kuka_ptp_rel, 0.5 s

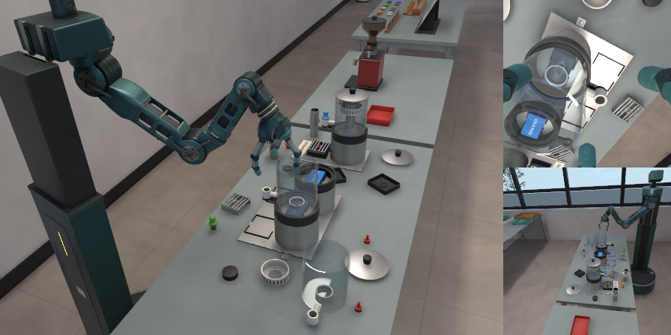R joints 64 45 101 -8 -107 -169, 300 -461 338, 4 1 -100, -20 98 1, 103, tips 0 -63 154, 51 29 154, -50 29 154. Torso joints 711. Base. Camera -546 -1121 1008, 63 56 -54, 64 -77 -5

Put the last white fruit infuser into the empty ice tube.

PTP_REL {A1 8.13, A2 -11.14, A3 0.29, A4 1.53, A5 10.47, A6 -0.69}
GRIP(100.6)
SET_thumb({thumb_x 0.0, thumb_y 5.4, thumb_z -0.1})
SET_index({index_x -1.4, index_y -0.1, index_z 0.0})
SET_middle({middle_x 0.4, middle_y 0.4, middle_z 0.3})
